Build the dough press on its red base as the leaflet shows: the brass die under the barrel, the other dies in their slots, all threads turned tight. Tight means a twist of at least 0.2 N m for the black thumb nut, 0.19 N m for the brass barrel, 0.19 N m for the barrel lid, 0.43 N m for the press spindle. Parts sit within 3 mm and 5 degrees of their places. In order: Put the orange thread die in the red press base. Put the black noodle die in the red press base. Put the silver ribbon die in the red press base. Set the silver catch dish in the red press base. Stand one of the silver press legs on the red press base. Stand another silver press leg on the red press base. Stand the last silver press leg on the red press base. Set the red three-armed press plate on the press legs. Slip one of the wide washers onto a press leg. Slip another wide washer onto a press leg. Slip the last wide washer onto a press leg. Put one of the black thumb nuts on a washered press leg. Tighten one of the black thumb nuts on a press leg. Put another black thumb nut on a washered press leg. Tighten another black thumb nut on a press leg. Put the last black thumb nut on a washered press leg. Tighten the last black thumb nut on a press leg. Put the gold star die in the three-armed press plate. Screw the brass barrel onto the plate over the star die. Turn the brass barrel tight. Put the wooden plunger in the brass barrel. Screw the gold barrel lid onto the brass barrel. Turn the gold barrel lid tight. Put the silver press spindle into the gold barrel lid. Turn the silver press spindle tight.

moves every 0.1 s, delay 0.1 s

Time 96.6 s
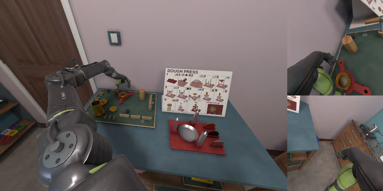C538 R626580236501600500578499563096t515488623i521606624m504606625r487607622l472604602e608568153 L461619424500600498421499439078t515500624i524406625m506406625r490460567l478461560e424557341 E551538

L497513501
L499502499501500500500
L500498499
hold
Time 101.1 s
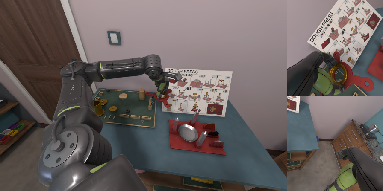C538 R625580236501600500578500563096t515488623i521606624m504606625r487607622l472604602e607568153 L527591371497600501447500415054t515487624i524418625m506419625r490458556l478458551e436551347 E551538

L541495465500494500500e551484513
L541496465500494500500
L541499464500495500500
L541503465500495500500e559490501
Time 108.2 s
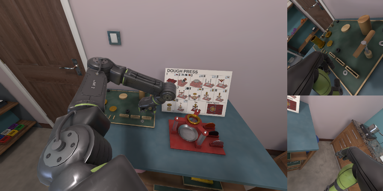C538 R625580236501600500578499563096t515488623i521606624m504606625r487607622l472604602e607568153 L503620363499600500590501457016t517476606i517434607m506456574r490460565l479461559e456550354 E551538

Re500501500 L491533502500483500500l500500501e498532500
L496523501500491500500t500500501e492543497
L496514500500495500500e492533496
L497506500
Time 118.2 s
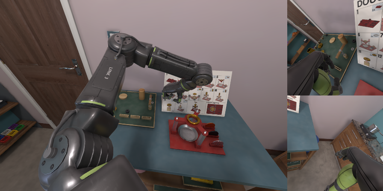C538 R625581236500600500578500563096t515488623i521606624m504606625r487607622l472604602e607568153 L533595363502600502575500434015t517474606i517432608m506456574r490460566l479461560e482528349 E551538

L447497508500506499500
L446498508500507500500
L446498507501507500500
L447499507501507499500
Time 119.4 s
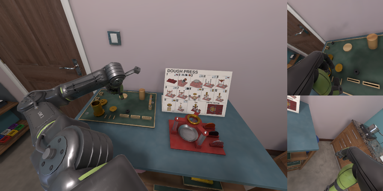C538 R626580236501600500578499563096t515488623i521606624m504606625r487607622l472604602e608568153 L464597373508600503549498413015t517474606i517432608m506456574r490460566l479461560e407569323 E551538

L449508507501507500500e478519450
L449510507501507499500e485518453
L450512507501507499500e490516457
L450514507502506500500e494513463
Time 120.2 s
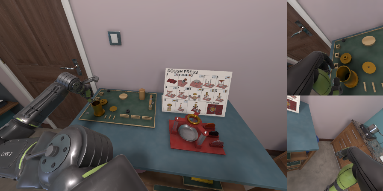C538 R626580236501600500578499563096t515488623i521606624m504606625r487607622l472604602e608568153 L420610380512599503531500405015t517474606i517432608m506456574r490460566l479461560e395582287 E551538

L463533506502506500500e503511488
L470539504502505500500e504513491
L477542503501504500500e505513495
L487537502500503500500e503506498
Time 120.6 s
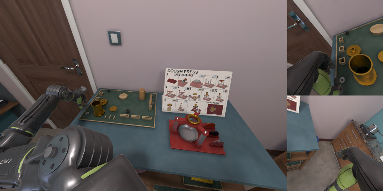C538 R626580236501600500578499563096t515488623i521606624m504606625r487607622l472604602e608568153 L404626382513599504523501403015t517474606i517432608m506456574r490460566l479461560e397586281 E551538

L496528501e499498499
L500515500e498496499
L501504500
L501499500
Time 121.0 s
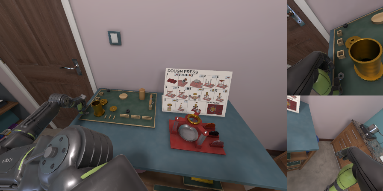C538 R626580236501600500578499563096t515488623i521606624m504606625r487607622l472604602e608568153 L402636382513599504521501402015t517474606i517432608m506456574r490460566l479461560e397587281 E551538

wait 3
L502499500
L503498500
hold
hold
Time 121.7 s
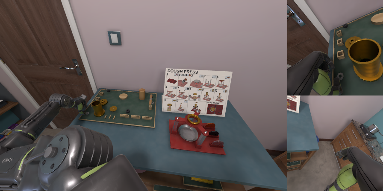C538 R626580236501600500578499563096t515488623i521606624m504606625r487607622l472604602e608568153 L402636382513599504521501402015t517474606i517432608m506456574r490460566l479461560e397587281 E551538

hold
L502505500
L503510500e499497499
L502511499e498495500
L501511499e498495500
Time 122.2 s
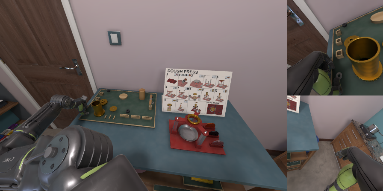C538 R626580236501600500578499563096t515488623i521606624m504606625r487607622l472604602e608568153 L402638382513599504521501402015t517474606i517432608m506456574r490460566l479461560e397587281 E551538

L501511500e498495501
L501510500e499497501
L501506500e500499500
hold
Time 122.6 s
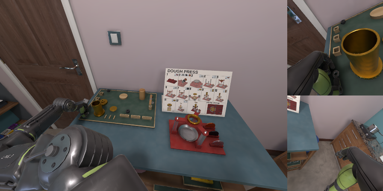C538 R626580236501600500578499563096t515488623i521606624m504606625r487607622l472604602e608568153 L403644382513599504521501402015t517474606i517432608m506456574r490460566l479461560e396585282 E551538

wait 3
L500500500
L500501500
hold
hold
Lt500495500i501505500
hold
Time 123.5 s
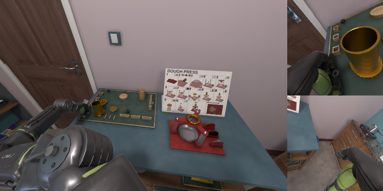C538 R626581236501600500578499563096t515488623i521606624m504606625r487607622l472604602e608568153 L402644382513599504521501402015t517474606i517432608m506456574r490460566l479461560e396585282 E551538

Li501505500
Li500505500
Lt500499501i500505500
Lt500503501i500501500
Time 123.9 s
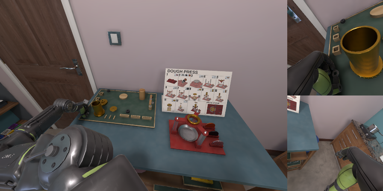C538 R626581236501600500578499563096t515488623i521606624m504606625r487607622l472604602e608568153 L402644382513599504521501402008t517470606i518437608m506456574r490460566l479461560e396585282 E551538

Lt500500499i500502498m500500499r500500499l500500499
Lt500498499i500503498m500500497r500500497l501500497
Lt500496499i500504499
Lt500497500m500500497r500500497l501499497
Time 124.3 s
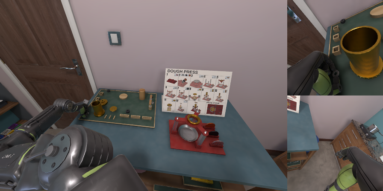C538 R626581236501600500578499563096t515488623i521606624m504606625r487607622l472604602e608568153 L402644382513599504521501402008t517470605i518439607m506456572r490460565l479461559e396585282 E551538

Lt500498499i501504498m500500497r500500497l501500497
Lm500500497l500500498
Lm500500497r500500497l500500498
L500498500
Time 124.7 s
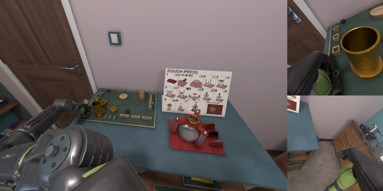C538 R626581236501600500578499563096t515488623i521606624m504606625r487607622l472604602e608568153 L402644382513599504521501402007t518469606i518438608m506456568r490460561l479461555e396585282 E551538

L501494500m500500497r500499498l500499498e497492499
L501486500t500499499m500499498e494483500
L502478500t500500499i500503499r500498499l500499500e492476500
L504469500m500500502r500499501e491468500
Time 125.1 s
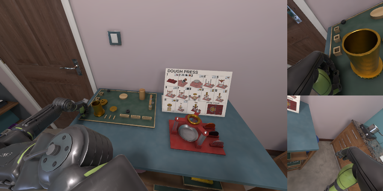C538 R626580236501600500578499563096t515488623i521606624m504606625r487607622l472604602e608568153 L402641382513599504521501402007t518469606i518438608m506456565r490459559l479460553e395581282 E551538

L508459501l500500501e493470500
L512452501l500500501
L518450500
L525452500
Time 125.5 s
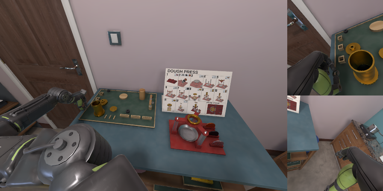C538 R626580236501600500578499563096t515488623i521606624m504606625r487607622l472604602e608568153 L405625382513599504521501402007t518470606i518439608m506456567r490458559l478460554e392569282 E551538

L532455500t500499499m500500501
L538460499t500498499i501504499
L542466497t500497499m500500499e501493513
L547471496i501505498m500500498r499500499l500500499e501495515
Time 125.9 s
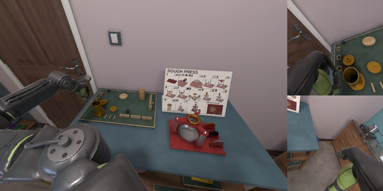C538 R626580236501600500578499563096t515488623i521606624m504606625r487607622l472604602e608568153 L418605382513599504521501402007t518470606i518439608m506456568r490458560l478459554e391561284 E551538

L549476495r499500498
L551481494t500497498m500500498r500499498
L552484493l501499499
L553488492
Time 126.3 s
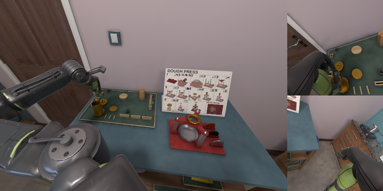C538 R626580236501600500578499563096t515488623i521606624m504606625r487607622l472604602e608568153 L439594380513599504521502402007t518469607i518438608m506456565r490458558l478459553e392558293 E551538

L553490491e511498536
L553493489e515500539
L554495488
L554497487
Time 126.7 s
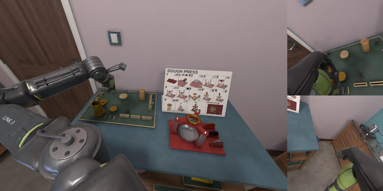C538 R626580236501600500578499563096t515488623i521606624m504606625r487607622l472604602e608568153 L462590376513599504521502402007t518469607i518438608m506456565r490457558l479458552e397556308 E551538

L553498486
L552500485
L552501484
L552502482
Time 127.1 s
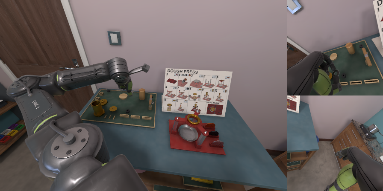C538 R625580236501600500578499563096t515488623i521606624m504606625r487607622l472604602e608568153 L485589370513599504521502402007t518469607i518438608m506456565r490457558l479458552e410554328 E551538

L551504481500501499500
L551505480e554502534
Re500500500 L550505480e559500531
L549507479
